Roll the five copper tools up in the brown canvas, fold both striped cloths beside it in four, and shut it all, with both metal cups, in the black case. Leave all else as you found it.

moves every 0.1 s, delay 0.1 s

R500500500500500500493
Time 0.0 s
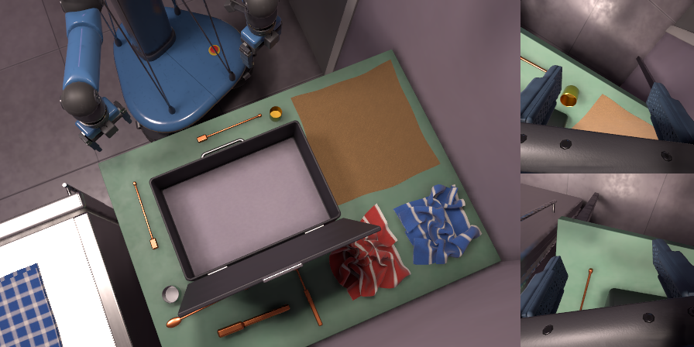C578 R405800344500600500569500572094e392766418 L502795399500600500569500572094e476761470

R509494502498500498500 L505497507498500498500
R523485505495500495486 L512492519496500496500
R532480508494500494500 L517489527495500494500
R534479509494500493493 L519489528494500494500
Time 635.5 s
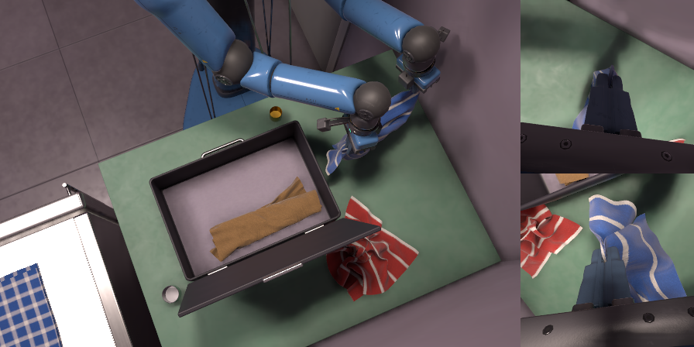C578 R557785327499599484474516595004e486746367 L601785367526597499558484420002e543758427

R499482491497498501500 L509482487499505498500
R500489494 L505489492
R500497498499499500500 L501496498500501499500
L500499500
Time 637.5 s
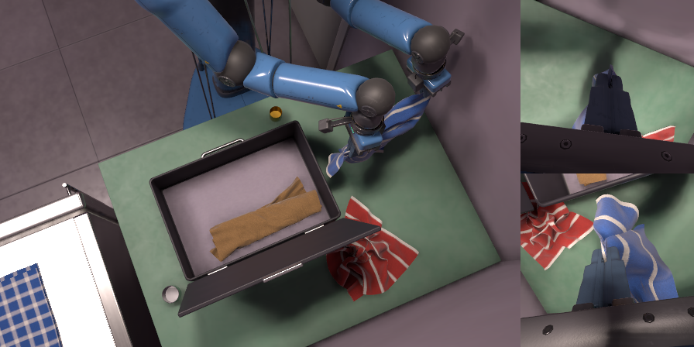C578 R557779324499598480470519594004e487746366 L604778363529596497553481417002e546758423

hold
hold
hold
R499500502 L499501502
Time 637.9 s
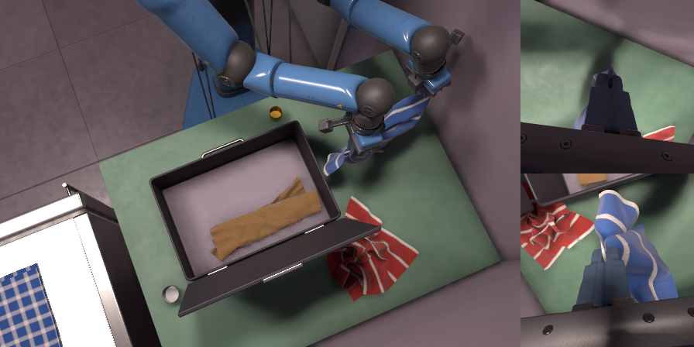C578 R557779324499598480470519594004e487746366 L604778363529596497553481417002e546758423

R496507509501500501500 L497507508501500501500
R493514516503500501500 L494514514503500502500
R492517519503500501500 L492517517503500502500
R492517519503500501500 L492517518503500502500
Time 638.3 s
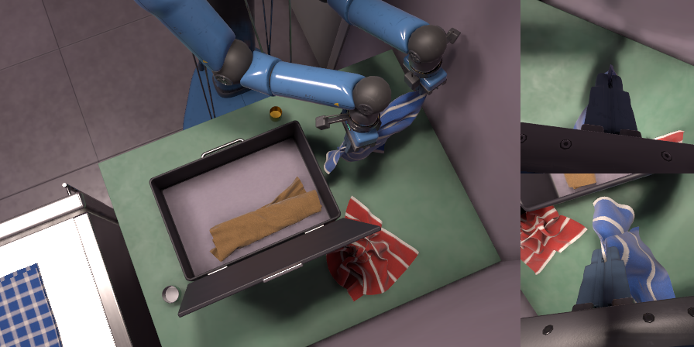C578 R554784330498599483470515594004e484748369 L602784368527596500553485417002e542758427

R492517519504500501500 L493517518503500502500
R492517519504500501500 L493517517503500502500
R493517518504500501500 L493518516503500502500
R493517517504500501500 L493518516503500502500
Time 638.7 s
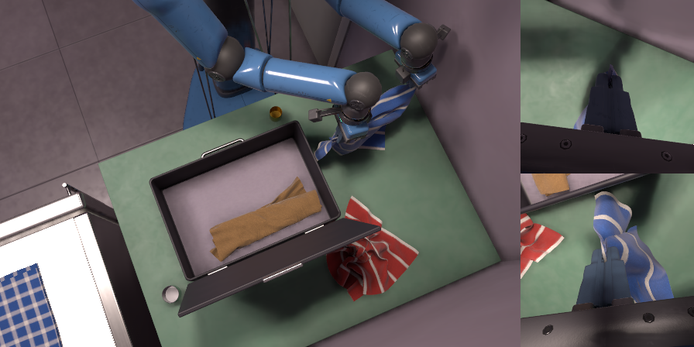C578 R551792338496599489470510595004e480750372 L599792376523597504554491416002e538758433

R493516516504499501500 L493517516502500502500
R493516516504500501500 L493517516502500502500
R493516516504500501500 L494517515502500502500
R493515515503500501500 L494516514502500502500
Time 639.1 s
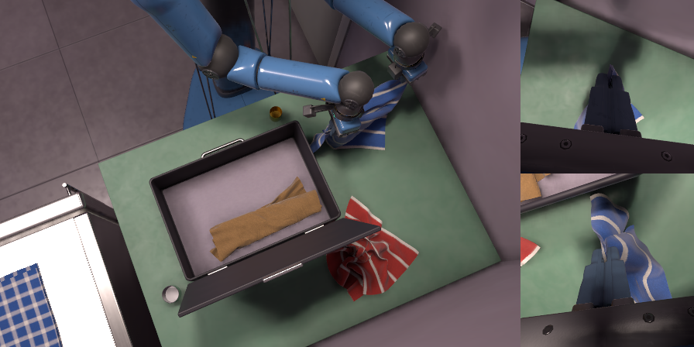C578 R548799346495600495470503595004e476752374 L596800383520598507554495416002e533757438

R496509509502500501500 L496510509
R499503503
hold
hold
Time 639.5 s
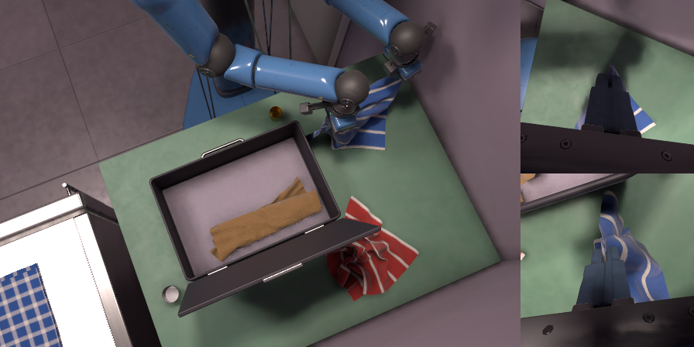C578 R547802348494600497470501595004e475753375 L595802385519598508554496416002e531756440

hold
hold
hold
R499499501
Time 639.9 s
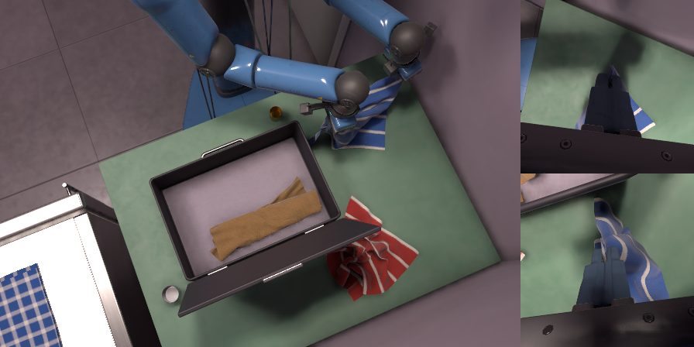C578 R547802348494600497470501595004e475753375 L595802385519598508554496416002e531756440

hold
hold
hold
hold
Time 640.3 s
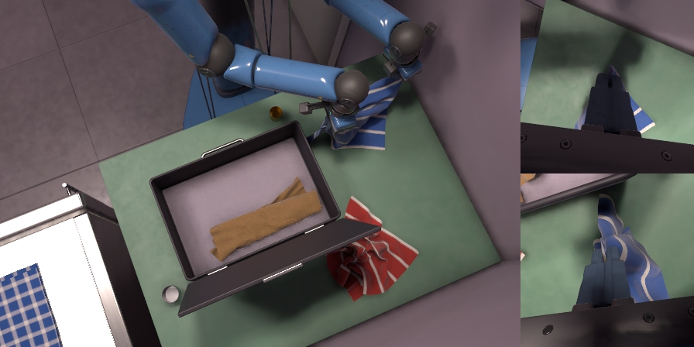C578 R547801348494600497470501595004e475753375 L595802385520598508554496416002e531756440

hold
hold
hold
hold
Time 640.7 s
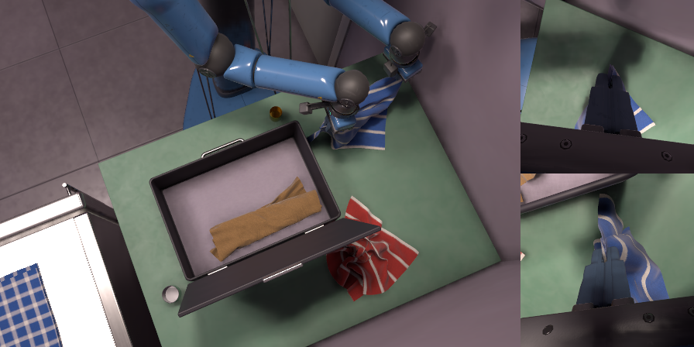C578 R547801348494600497470501595004e475753375 L595802385520598508554496416002e531756440

R501506498 L500506499501500501500
R502512496501500501500 L501512498
R503513496501500502500 L501513497
R503513496 L501513497501501501500
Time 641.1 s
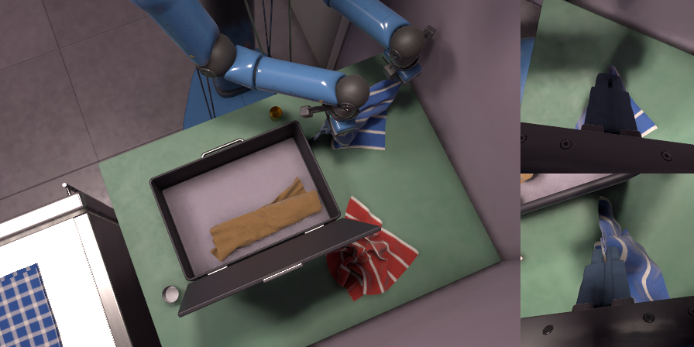C578 R547806347492600498470500595004e477752374 L595806384519598509554498416002e532756439

R504511493500499501500 L502512495
R505509490500498501500 L503511493501501501500
R505508489501498501500 L504511492502502501500
R506508489 L504511491
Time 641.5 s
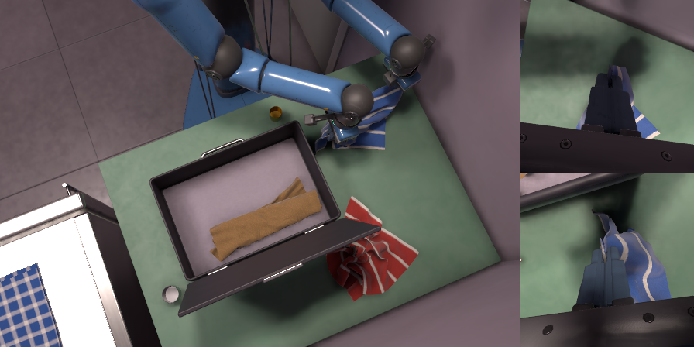C578 R549810343490600498468499595004e480750372 L596812381517598511552501415002e535757436

R506508488500499501500 L503511491501501500500
R506508488500498501500 L503511491501502501500
R505509490500498501500 L503511492501502501500
R505510491500498500500 L503510492501502501500
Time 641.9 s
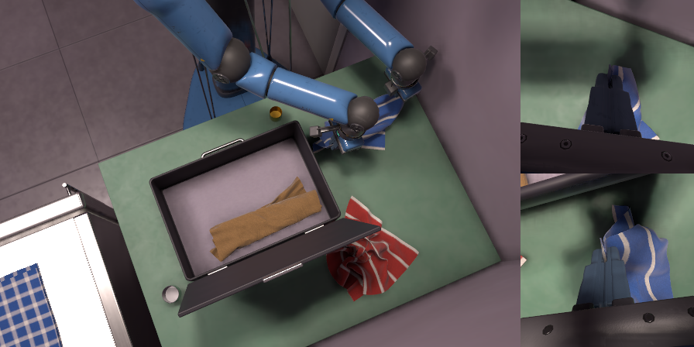C578 R552814338489599498466498594004e485747368 L598817377517598513550503414002e538758432

R505510490500497500500 L503510491501502501500
R505510490 L504511491501502502500
R505511490499498500500 L504511491501503502500
R505511490499498501500 L503510492
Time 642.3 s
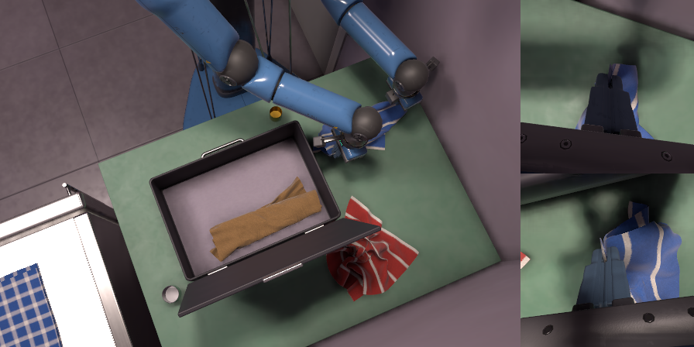C578 R554819334488599498463498593004e489745366 L600822373514598514547505412002e542758428

R505512490499498501500 L503509492500502501500
R504513491 L503509493500503502500
R504513492498500500500 L503509492
R504512492498500500500 L503509493501502501500
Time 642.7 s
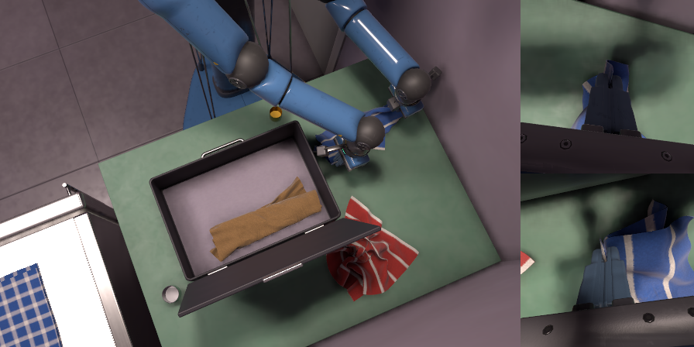C578 R556825329487599496462499592004e495740362 L601826370513598514544506411002e545758425

R503507495 L502505496
R501502498
hold
hold
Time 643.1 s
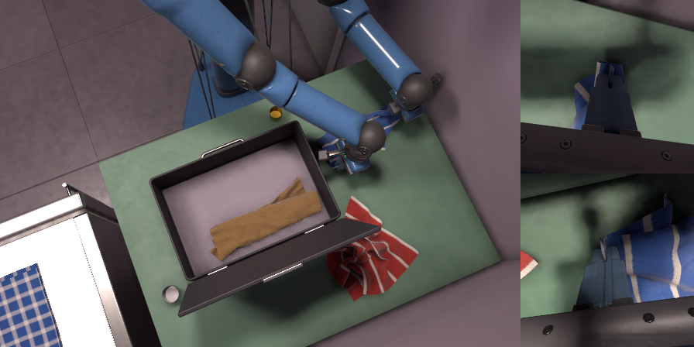C578 R557827328487599495462500592004e497738361 L602828369513598514543508410002e546758423

hold
hold
R501499499500500500510
R501499498500500500514
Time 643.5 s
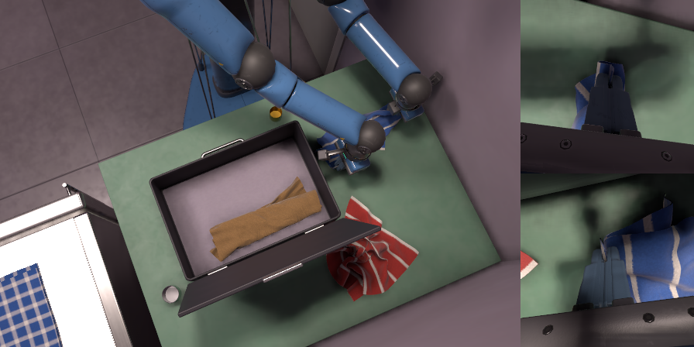C578 R557827328487599495462500592004e497738361 L601828369513598514543507410002e546758423

R501498497
R501498497500500500523
R501499497
R500497498
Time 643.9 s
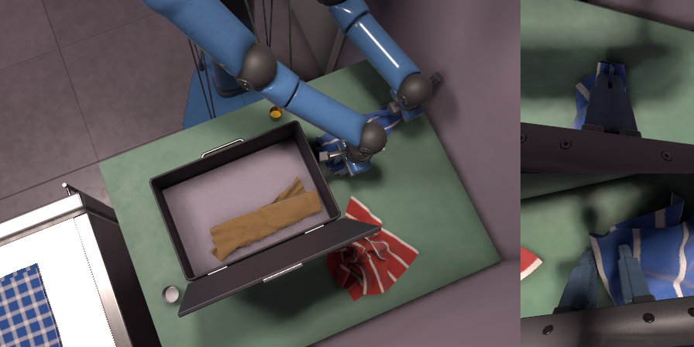C578 R558827326487599495462500592027e498737360 L601828369513598514543507410002e546758423

R500489500
R500481502500500500505
R499477504
R498478506
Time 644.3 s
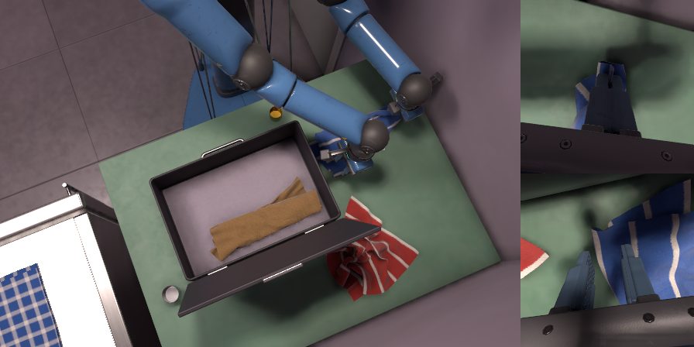C578 R558819327487599495462500592032e495740362 L602828369513598514543508410002e546758423

R494488514
R491499522499500500505
R490504526499500499500
R489505526
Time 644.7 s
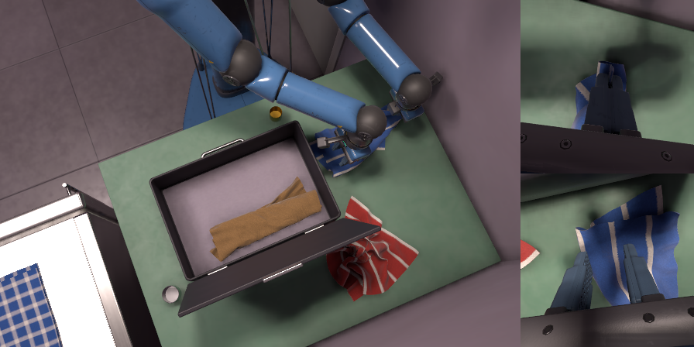C578 R554817335488599494462501592037e488746368 L602828369513598514543508410002e546758423

R489505526499500499500
R489504526499500499504
R489504526
R490504524
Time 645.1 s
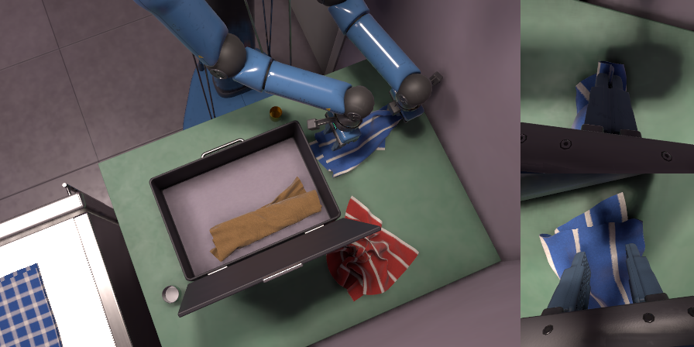C578 R550819347490599493462503592041e480751374 L601828369513598514543507410002e546758423

R494503514500500500500
hold
R500500501
hold
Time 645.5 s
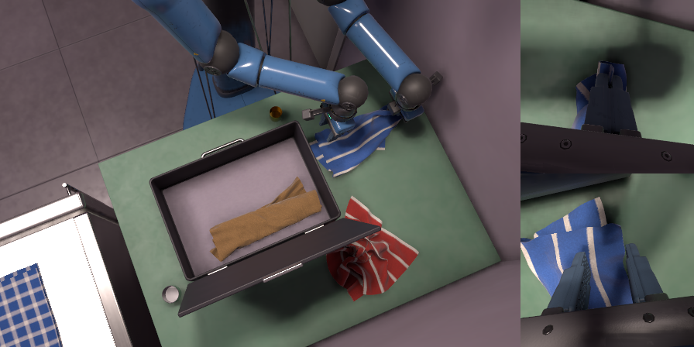C578 R548820351490599492462503592041e477752376 L601828369513598514543507410002e546758423

R500501500500500500496
R499506502
R498511503499500499491
R497514504
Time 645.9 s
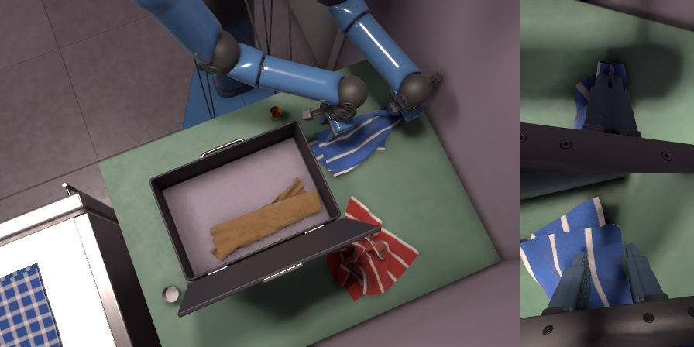C578 R548822351490599492462504592034e477752376 L601828369513598514543507410002e546758423

R496514504499500500494
R497514504
R498514503
R498513502
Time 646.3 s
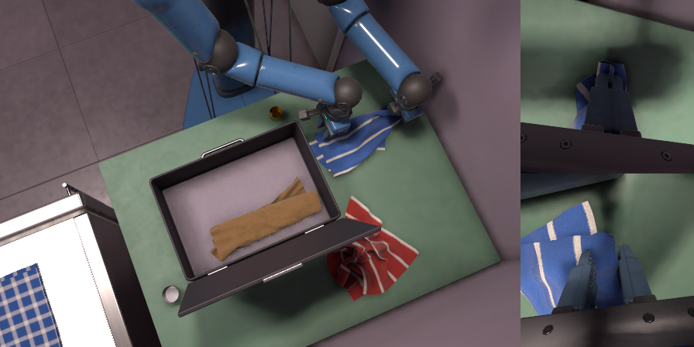C578 R546829353490599491462504592028e477752377 L601828369513598514543507410002e546758423

R499511501
R500508500
R500506500500500499496
R501503499
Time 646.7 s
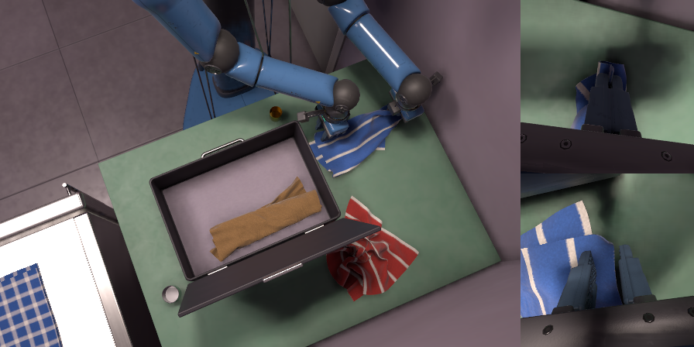C578 R546833353491599491462505592028e477752377 L601828369513598514543507410002e546758423

R500502499500500500493
R500502498
R500502497500500501489
hold
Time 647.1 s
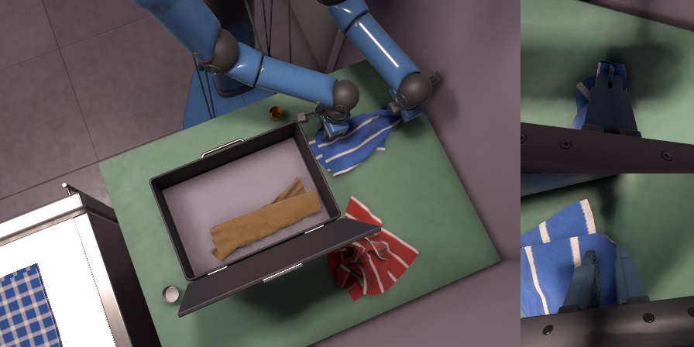C578 R547832353491599491462505592017e478752376 L601828369513598514543507410002e546758423

R499503498500500500495
R499503498
R499502498500500501493
R500502497500500501493 L500500499
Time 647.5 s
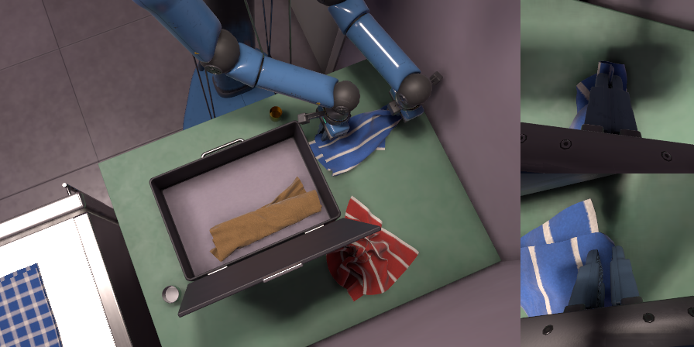C578 R547832352491599490462506592006e478752376 L601828369513598514543507410002e546758423

R500503496
hold
hold
hold
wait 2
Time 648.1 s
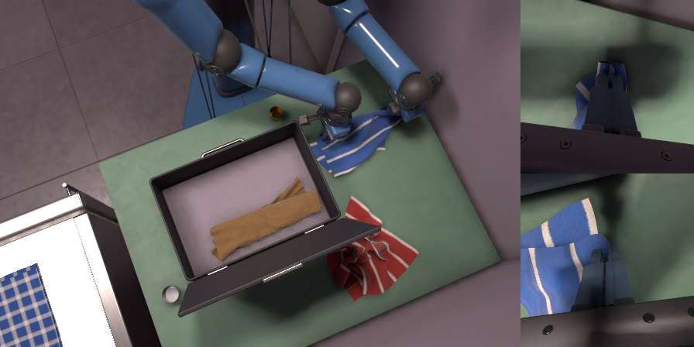C578 R548832351491599490462506592006e479751376 L601828369513598514543507410002e546758423

R499498499 L500497500499501500500
R498493499 L500494499498501499500
R499490500 L500493499498501498500
R500489500500500500495 L499493499499501498500
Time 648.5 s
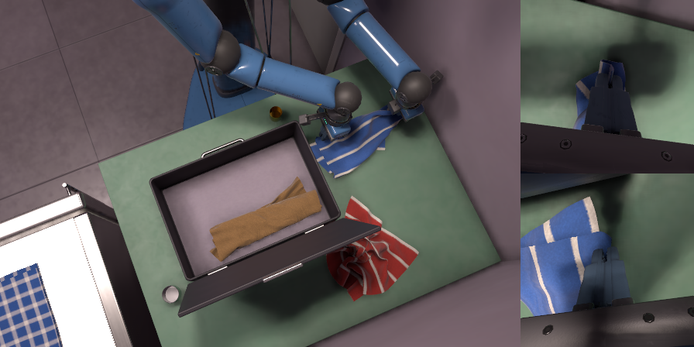C578 R547830351491599490462505592003e478752376 L601826369514598512542505409002e545759425

R500487498 L500490499499501498500
R500484497 L500488499498501498500
R501483496 L500487499498501498500
R501483496 L501487499499501498500
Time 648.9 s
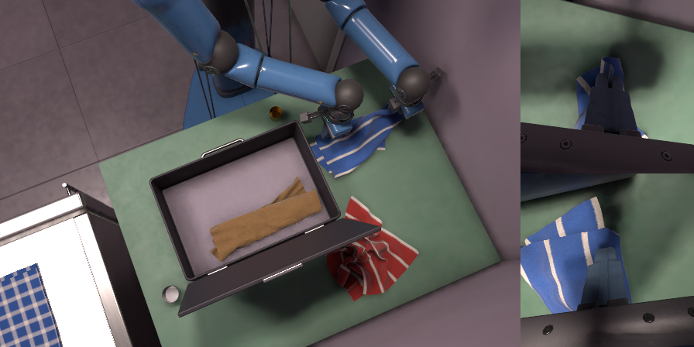C578 R548823350491599490462505592000e477752376 L601821368518598509541501409002e543758427

R501487497 L501490499499501499500
hold
R500499499 L500499500
hold
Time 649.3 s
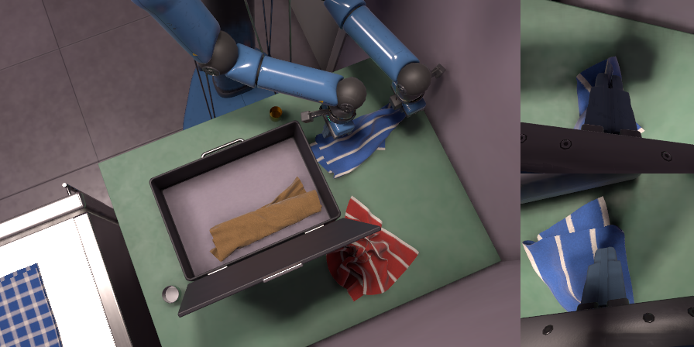C578 R548820349491599490462505592000e477752376 L602818368518598508540500408002e543758427

R500502501501500500500
R499509504503500501500
R497514506505500502500
R497516506506500503500
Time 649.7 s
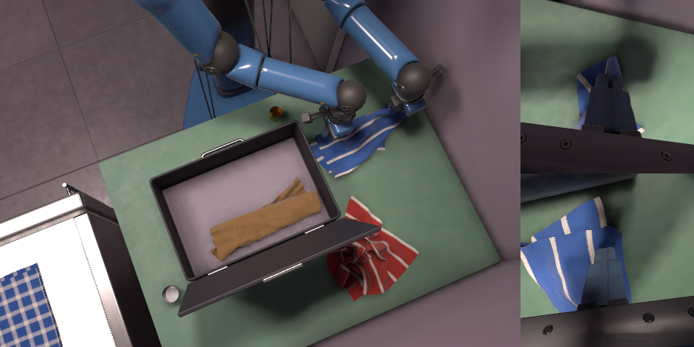C578 R547823350489599495462501592000e478752375 L602818368518598508540500408002e543758427

R498516506506500502500
R498516506505500502500
R497514505504500502500
R499509503
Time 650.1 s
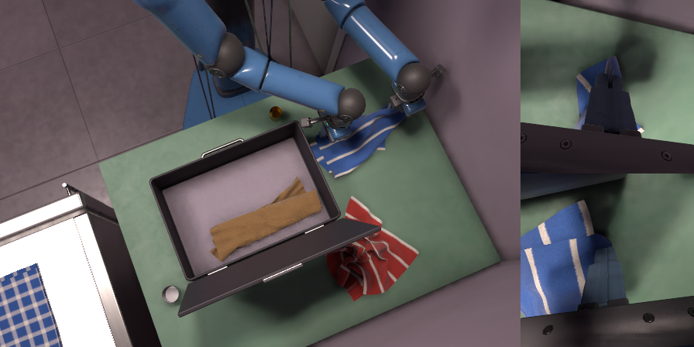C578 R546831353485599503462492592000e481750373 L602818368518598508540500408002e543758427

R500506501501500500500
R500505501
R499503501
R497503504
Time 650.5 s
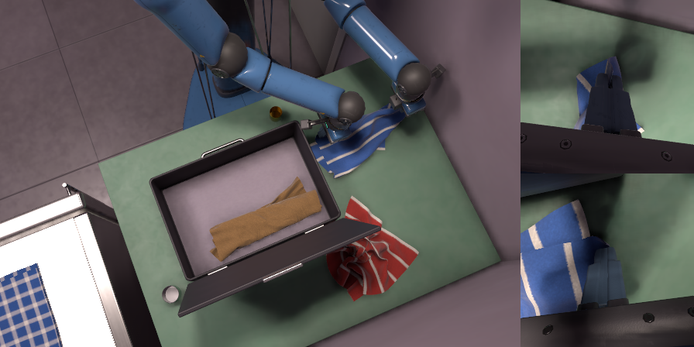C578 R546832353486599503462491592000e482750373 L602818368518598508540500408002e543758427

R496503506501500501500
R495502507502500501500
R495502508502500501500
R496503508
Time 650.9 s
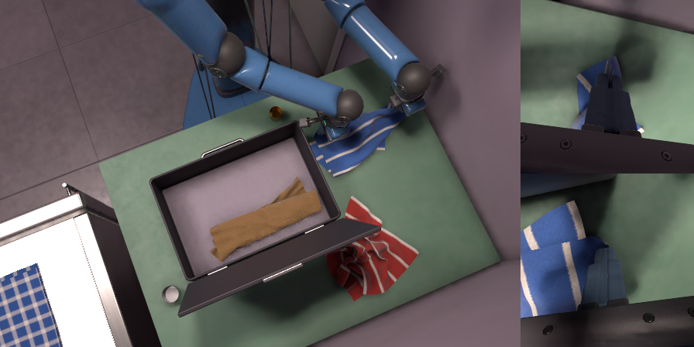C578 R545832355485599505462490592000e481750374 L602818368518598508540500408002e543758427

R496503507502499501500
R495503507
R495503507502500501500
R495503507 L500500500
